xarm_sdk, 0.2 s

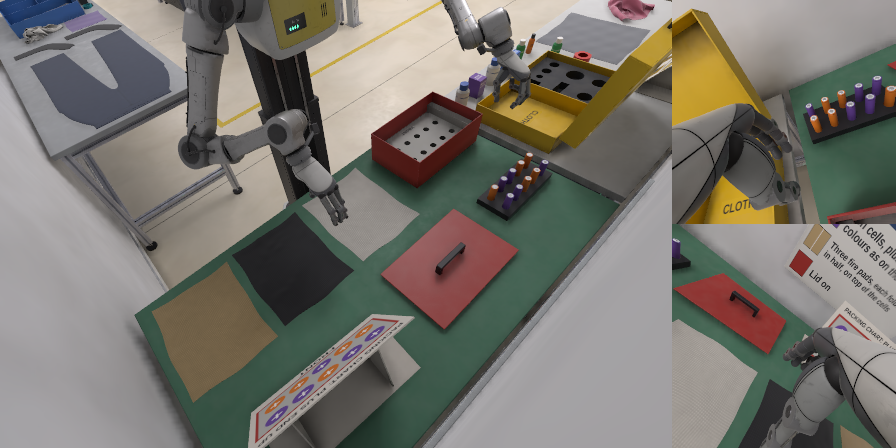R 489 -272 1004, 0 0 -100, 100 1 0, 104, tips 9 -10 133, 25 112 135, 7 113 135, -11 113 131. L 569 428 999, 1 -14 -99, -98 -22 2, 39, tips 14 -23 134, 25 -79 135, 7 -79 135, -11 -43 71. Base. Camera 1033 -598 1727, -52 33 -79, 65 76 -11
right.set_servo_cartesian([489.5, -272.0, 1003.8, -179.8, 0.1, 90.6])
right.set_gripper_position(850)
right.move_thumb(8.8, -10.0, 133.1)
right.move_index(24.9, 112.3, 134.9)
right.move_middle(6.5, 112.7, 135.3)
right.move_ring(-11.4, 113.1, 131.3)
left.set_servo_cartesian([569.1, 428.3, 999.4, 178.8, -8.2, -77.1])
left.set_gripper_position(321)
left.move_thumb(14.1, -23.2, 134.1)
left.move_index(25.4, -78.6, 135.4)
left.move_middle(6.5, -78.5, 135.4)
left.move_ring(-11.2, -43.1, 71.1)
base.move(0.0, 0.0, 0.0)

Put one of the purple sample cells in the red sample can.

right.set_servo_cartesian([489.3, -272.0, 1004.1, -179.8, 0.0, 90.6])
left.set_servo_cartesian([609.8, 384.1, 993.0, 178.6, -7.3, -80.0])
left.set_gripper_position(322)
left.move_thumb(13.9, -23.1, 134.1)
left.move_index(25.5, -78.8, 135.4)
left.move_middle(6.8, -78.3, 135.2)
left.move_ring(-11.2, -43.1, 71.2)
